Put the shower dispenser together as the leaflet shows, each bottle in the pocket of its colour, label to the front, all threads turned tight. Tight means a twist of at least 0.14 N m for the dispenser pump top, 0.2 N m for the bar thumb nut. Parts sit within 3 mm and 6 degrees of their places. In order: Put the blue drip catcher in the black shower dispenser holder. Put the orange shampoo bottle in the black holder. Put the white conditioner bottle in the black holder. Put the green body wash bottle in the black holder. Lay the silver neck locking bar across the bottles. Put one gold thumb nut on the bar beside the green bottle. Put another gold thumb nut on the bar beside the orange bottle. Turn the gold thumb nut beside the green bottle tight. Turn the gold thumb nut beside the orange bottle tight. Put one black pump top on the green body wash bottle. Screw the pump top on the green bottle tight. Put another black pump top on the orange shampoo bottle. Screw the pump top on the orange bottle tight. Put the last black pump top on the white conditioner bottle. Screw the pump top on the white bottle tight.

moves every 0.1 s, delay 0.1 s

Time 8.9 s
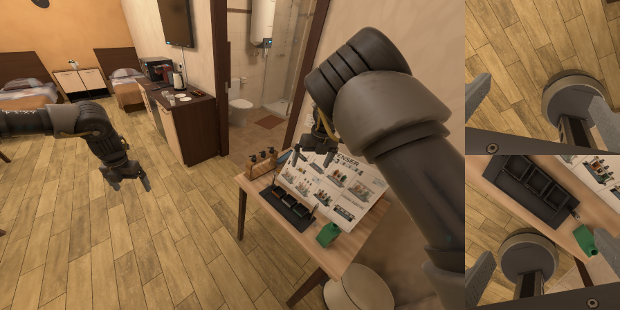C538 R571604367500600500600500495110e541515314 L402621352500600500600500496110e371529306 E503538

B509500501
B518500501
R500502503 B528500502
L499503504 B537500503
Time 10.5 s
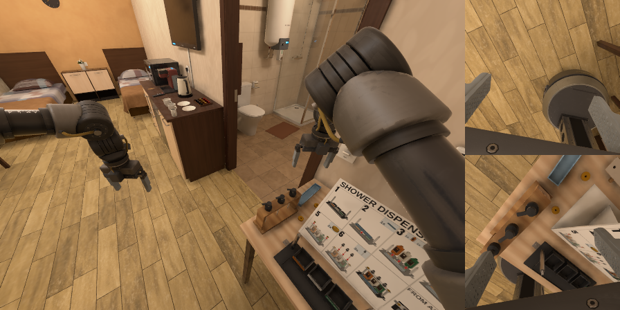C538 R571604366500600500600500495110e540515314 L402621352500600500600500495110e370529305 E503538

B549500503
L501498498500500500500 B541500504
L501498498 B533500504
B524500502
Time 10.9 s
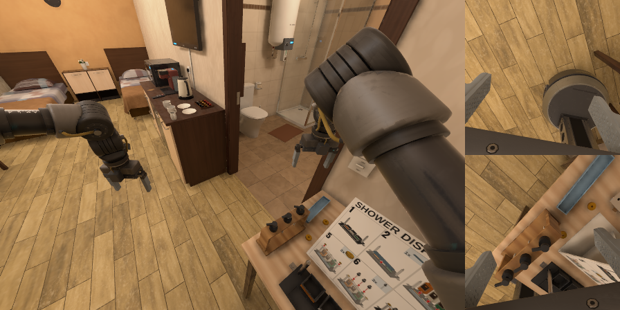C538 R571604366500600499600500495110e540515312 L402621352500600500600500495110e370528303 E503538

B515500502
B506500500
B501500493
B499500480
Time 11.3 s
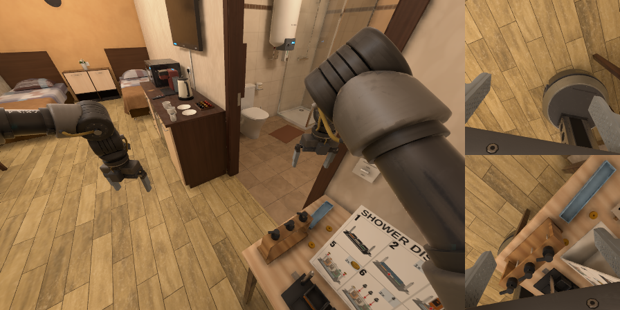C538 R572604366500600500600500495110e541515314 L403621352500600500600500495110e371529305 E503538

R502499499 L502499499 B499500465
R503501501 B500500452
R504502501 L504500502 B500500442
R503501500 B500500434
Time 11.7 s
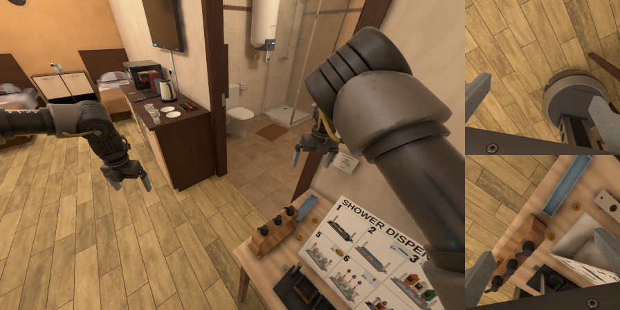C538 R572604367500600500600500495110e539515316 L403621353500600500600500495110e369529303 E503538

L502499500 B500500428
R501498498 B500500424
B500500423
B500500424
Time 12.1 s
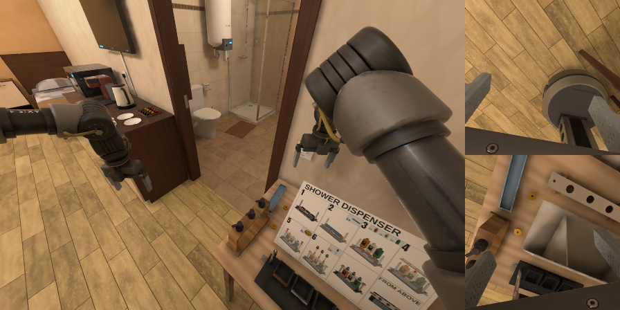C538 R572604366500600500600500495110e541515315 L403620353500600500600500495110e371529306 E503538

B500500428
B500500436
B500500444
B500500455
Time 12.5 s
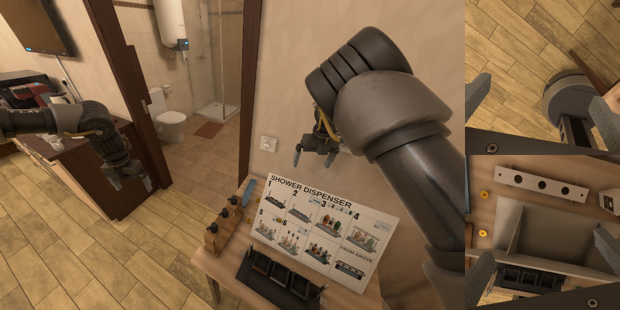C538 R572604366500600500600500495110e540515314 L403620353500600500600500495110e371529306 E503538

R498499499 L498500499 B500500467
R498500500 B500500481
R497500501 L497501499
L497500499
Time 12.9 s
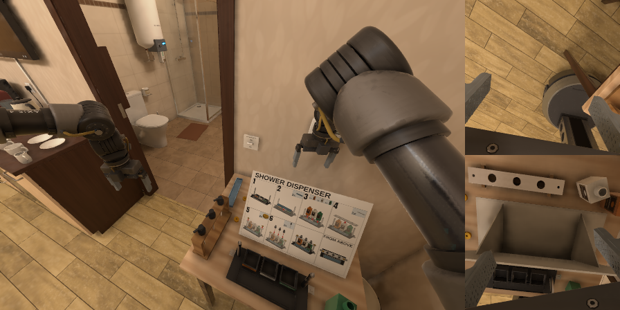C538 R572604366500600500600500495110e540515315 L403620353499600500600501495110e370529305 E503538

R498499500
hold
hold
hold
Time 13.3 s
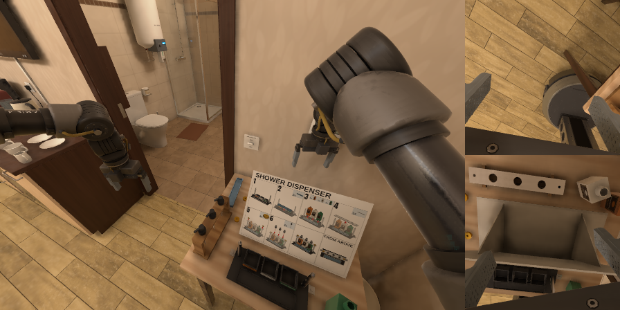C538 R572604367500600500600500495110e541515315 L402620353500600500600500495110e371529306 E503538

hold
hold
hold
B502500491
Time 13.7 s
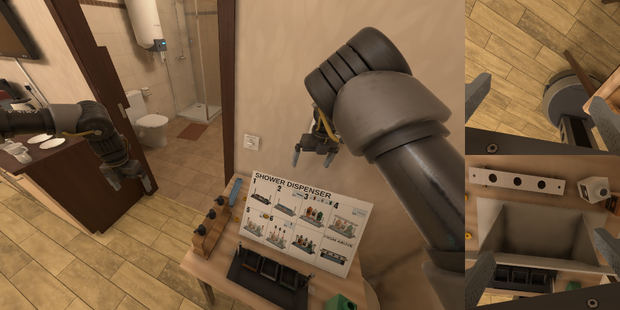C538 R571604367500600500600500495110e541515315 L402620353500600500600500495110e370529305 E503538

B506500475
R502501500 L502500501 B510500457
R504502502 L504500503 B513499448
R505502502 B512499451
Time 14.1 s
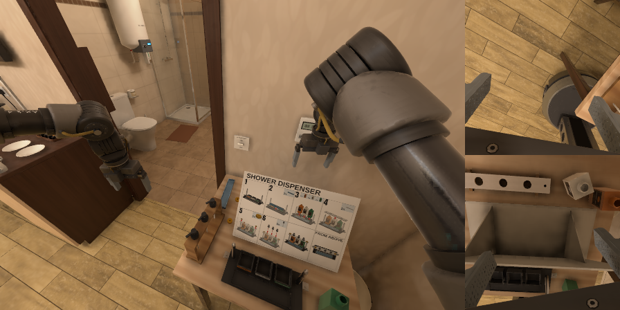C538 R572603367500600500600500495110e541515315 L403620353500600500600500495110e371529306 E503538

B509500466
R498498497 B504500485
R494496496 L495499495
hold
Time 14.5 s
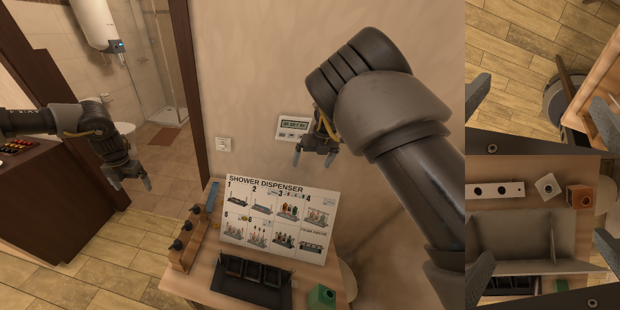C538 R571604366499600500600500495110e540515314 L402620353499600500600501495110e370529305 E503538

hold
hold
hold
hold
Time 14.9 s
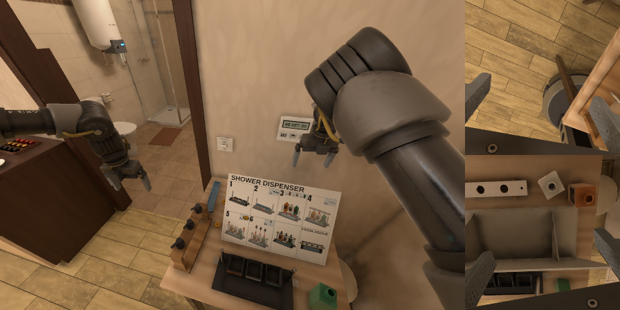C538 R571604367500600500600500495110e540515314 L402620353500600500600500495110e370529305 E503538

hold
hold
hold
hold
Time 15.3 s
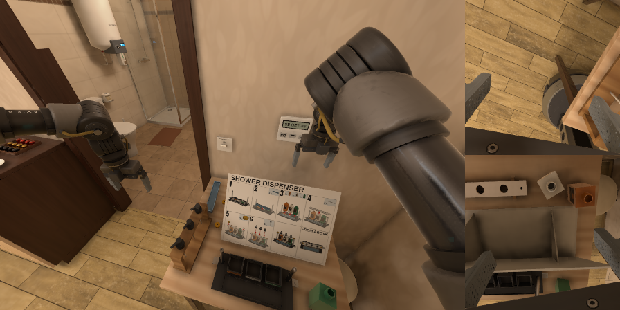C538 R572603367500600500600500495110e541515315 L403620353500600500600500495110e371529306 E503538

E500503
E497520
E493546
E490568
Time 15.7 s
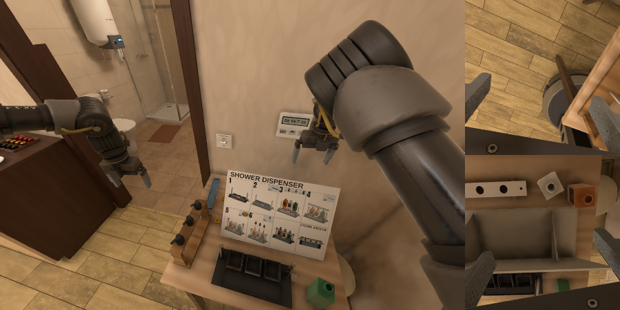C540 R571603367500600500600500495110e540514315 L402620353500600500600500495110e370528305 E502540

E489570
E492550
hold
hold
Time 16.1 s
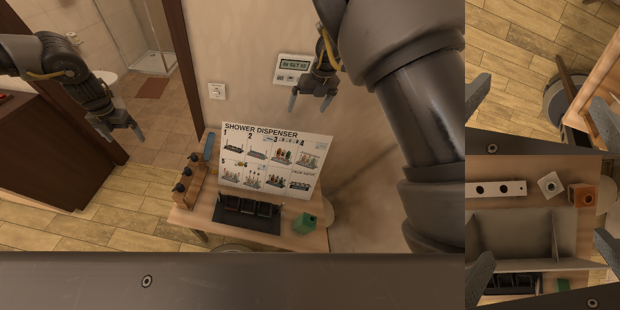C555 R565598373500600500600500499110e537510320 L397615352500600500600500499110e367523303 E500555

hold
hold
hold
hold
R509500498500501500460 L505504502500507500460
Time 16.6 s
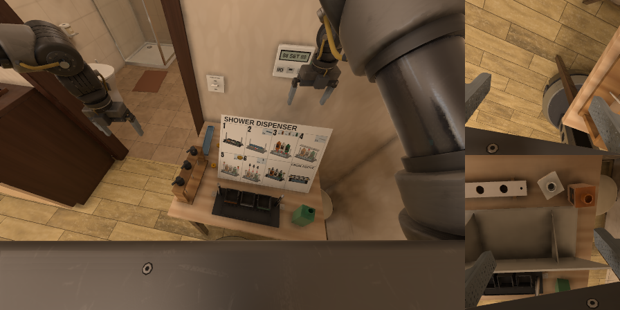C556 R565598374500600500600500500110e536509320 L397615352500600500600500500110e367523303 E500556

R519500494501503500460 L511508505500516500460
R536501490502506500460 L520515509500528500460e513510516
R549501487503508500460 L528519512500537500460e518513521
R557501485503509500460 L532523513500543500466
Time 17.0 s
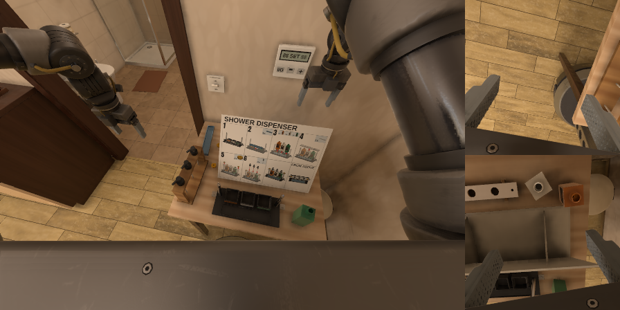C556 R574598371500600502600500494086e539509321 L402619354500600500597500474085e370524306 E500556

R559501484503509500463 L532523514500544500500e523515523
R559502483503509499500 L531524513500544500500e523518522
R557503484503510499500 L530524512500544500500e525515521
R557506484503510500500 L530523513501544500500
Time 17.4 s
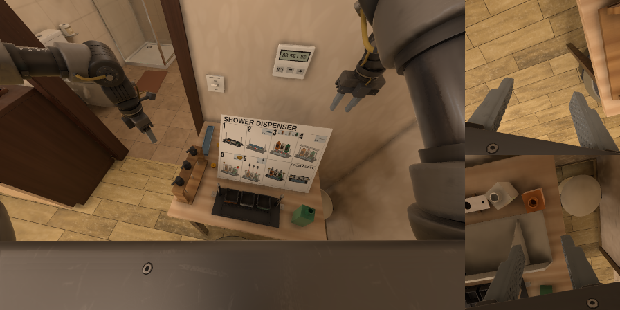C556 R596598365501600506598500482042e549508323 L414628359500600500566500425058e378530315 E500556

R558510484503511500500e542503504 L530523513501544500500
R557517485503511500500e543507503 L531523514500544500500e528517518
R555522487504511500500 L531524513500544500500
R550529489504511500500 L531524513500544500500
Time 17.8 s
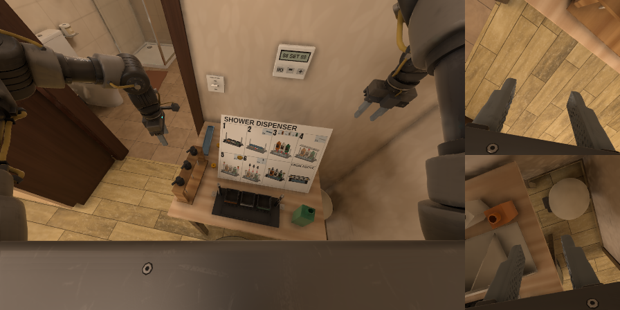C556 R621604359502599511594502466042e569510324 L427638365500600499504499400058e393538325 E500556

R545535490504512500500e536531508 L531523514501544500500e532518516
R539543492504512500500e532537509 L530523514501544500500e532520513
R533548493504511501500 L530523514500544500500e531523512
R525553496504511501500 L530523513500544500500e533521511
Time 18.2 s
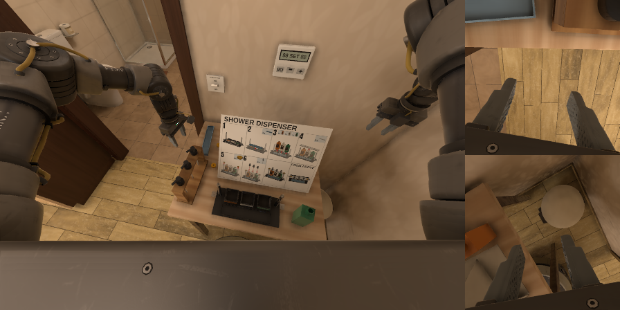C556 R636618355503599515589504454042e580520327 L438646370500600500454500411058e402543329 E500556

R520556498504510501500 L531523513500544500500e535524510
R513558500504509501500e515550505 L531523513501544500500
R508559501504509501500e510553505 L531524513500545499500e538523505
R503559503503508501500e503558504 L530524514500544499500e540525503
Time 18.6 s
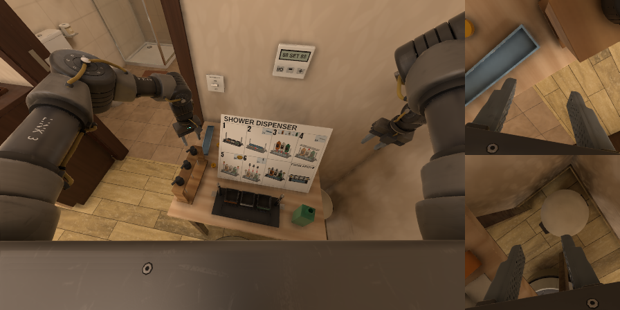C556 R643642355503598520581509442042e590541329 L451656376500600500409500459058e420553333 E500556

R502560503503508501500e500562500 L529523513500543500500e540529500
R499560504503507501500e501557497 L524518511501535500500e534524499
R500560503503507501500e504553492 L517512507501525500500
R500559504504508501500e505553489 L508506504501513500500
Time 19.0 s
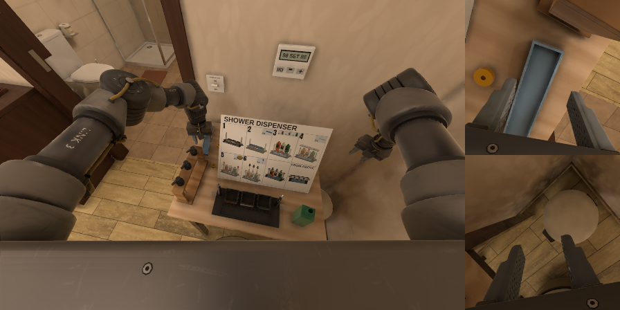C556 R644666356504597522574512434042e592564327 L461664380500600499400500506058e434563333 E500556

R499559503504508501500e504556486 L503502501
R499559503503507501500e507554481
R499555504503507501500e511550478
R499545504503506501500e511540478
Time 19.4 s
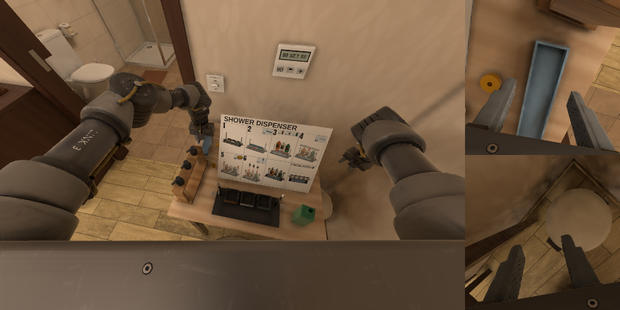C556 R644686357505597525568515428042e594580323 L462665380500600500401500511058e436563333 E500556

R499531502e508529483
R499515502e503515491
R499506501501501500500
hold
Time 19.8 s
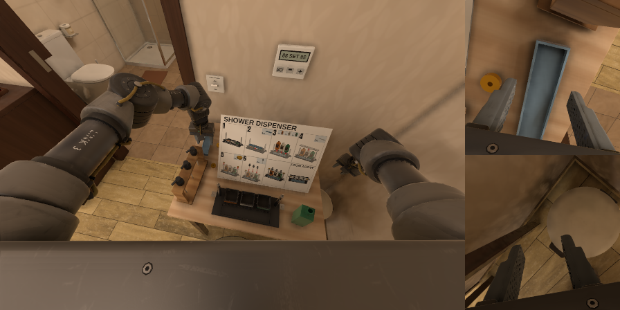C556 R644697358505596527564517426042e598592316 L462665380500600500401500511058e435563333 E500556

hold
R500499500
hold
hold
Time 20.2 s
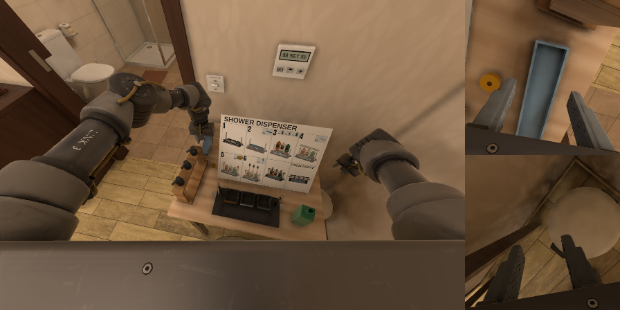C556 R644697358505596527564518425042e598592316 L462665380500600500401500510058e435563333 E500556

L499506500
L499512500
L500518500e507521496
L500519501
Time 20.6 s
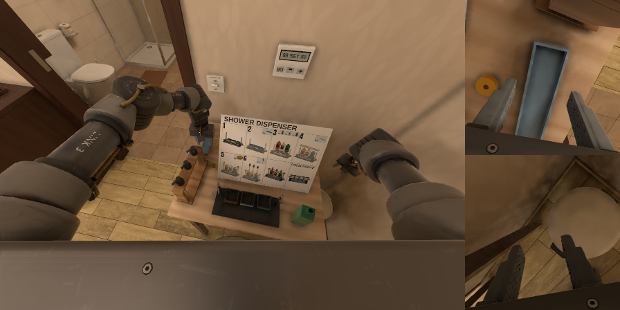C556 R644697358505596527564518425042e598592316 L462668380500600500401500510058e436565333 E500556

L500517500
L500510500
hold
hold
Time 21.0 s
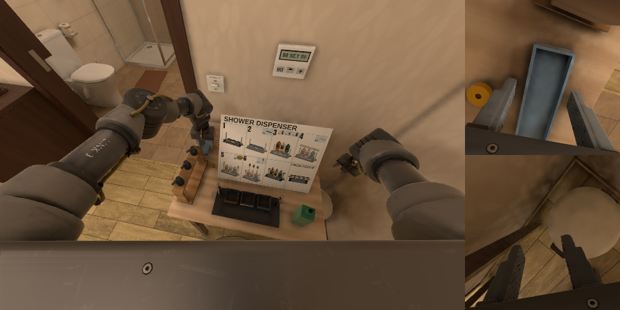C556 R644697358505596527564518425042e598592316 L462673380500600500401500511058e439572331 E500556

hold
L500500500500500500478
hold
hold
hold
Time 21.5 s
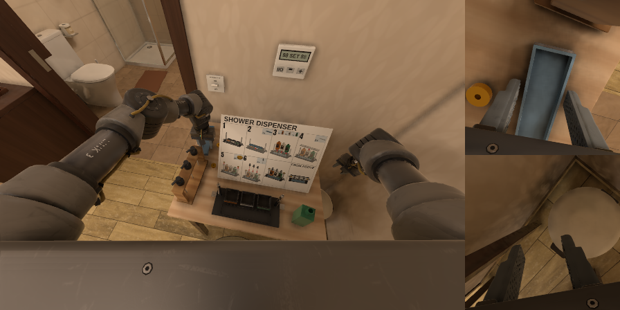C556 R644697358505596527564518425042e598592316 L462673380500600500401500511040e439572331 E500556

hold
hold
L499492500
L499482500
L499464500
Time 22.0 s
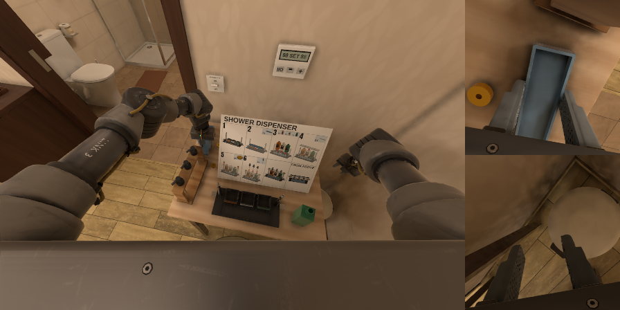C556 R644697358505596527564518425042e597592316 L461670380500600500401500510039e437569332 E500556

L500450499
L499440496
L499438491
L498440483
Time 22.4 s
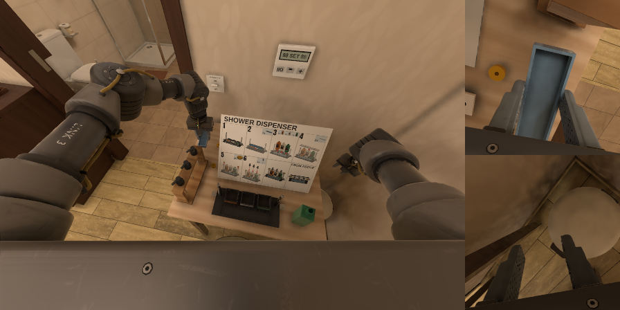C556 R644697358505596527564518425042e598592316 L461649379500600501401500511039e428553334 E500556

L497444474
L497449465
L497454458e467462491
L499460451e472459489
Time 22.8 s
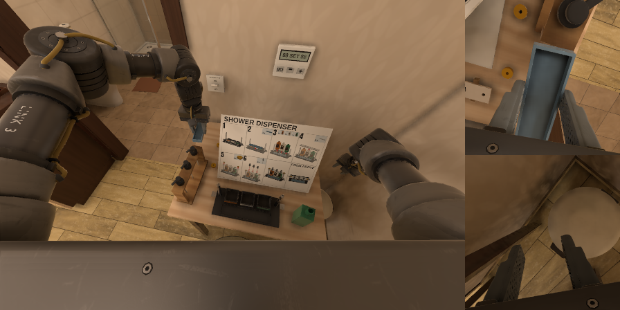C556 R644697358505596527564518425042e598592316 L460631369500600501401500510039e418542333 E500556

L501468446e478465489
L506476442e484475491
L510482440e493475492
L515489439e503479495
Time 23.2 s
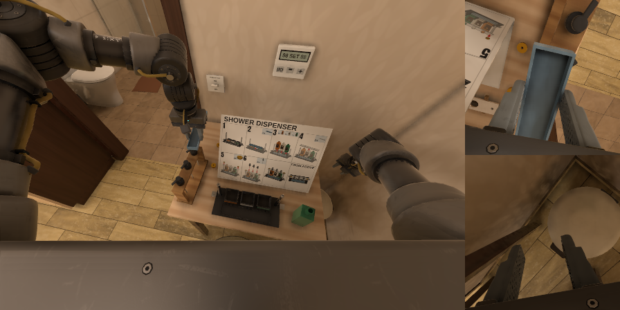C556 R644697358505596527564518425042e598592316 L462619346500600501401500511039e408526328 E500556

L519497439e512486499
L525505441
L529511445499501500500
L531518451499505500500
